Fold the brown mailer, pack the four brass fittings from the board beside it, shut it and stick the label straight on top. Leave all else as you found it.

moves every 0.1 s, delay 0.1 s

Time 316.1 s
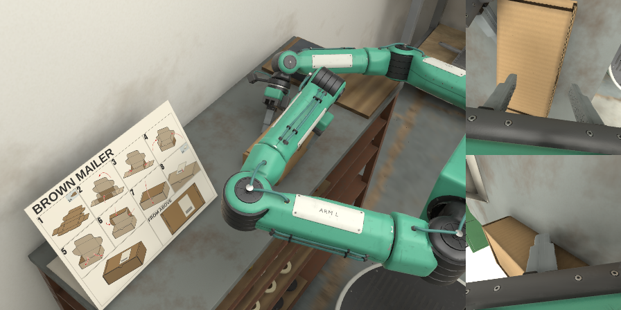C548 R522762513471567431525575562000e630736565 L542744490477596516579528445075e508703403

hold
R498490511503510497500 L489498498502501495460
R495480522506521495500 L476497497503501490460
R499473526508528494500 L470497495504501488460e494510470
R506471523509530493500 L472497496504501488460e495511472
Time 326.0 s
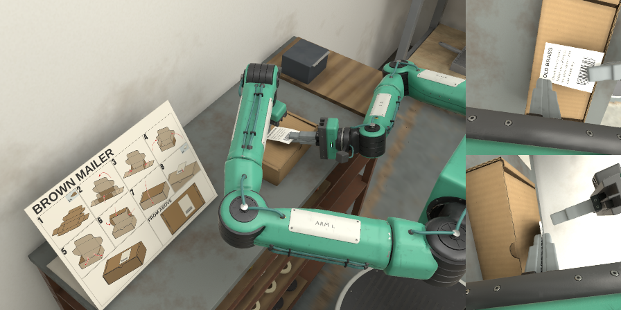C548 R538745493405519525483402511000e632749561 L525746498507599512582501443000e507709404

L510517507
R503503500499501499512 L504510502499500501500
R503502500 L502506501
R502501500
R501501502
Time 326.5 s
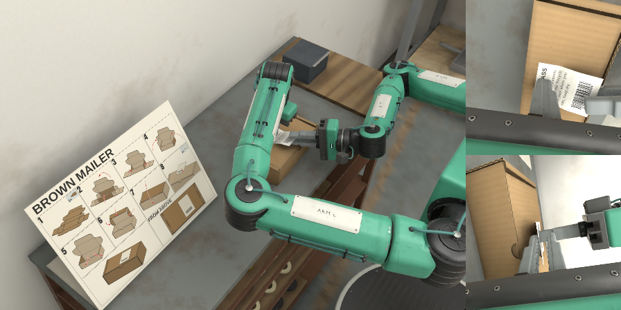C548 R539746493405519526483402512012e631749561 L528751500502600505582501443000e509709409

R509499500498500497500
R521495496495500494500e501494502
R527490500491500488500
R525484510486500481500
R523483520482500476518 L503502500
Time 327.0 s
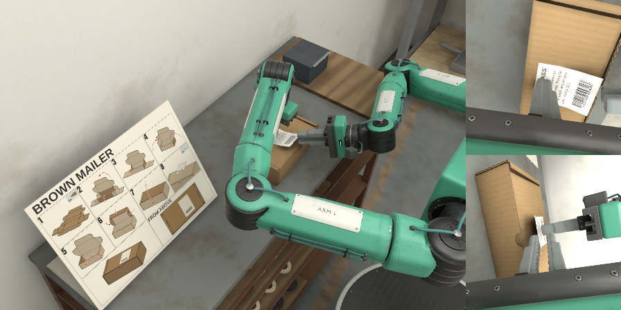C548 R547743493409535523470407521012e633745564 L528751500502600504582501443000e509709408

R523482527481500473500 L506496498
R526481534484501473500 L510494495
R529479542488504475500 L512496492
R531478548492506476500 L510502492
R532479551494507475500e527464515 L505508496
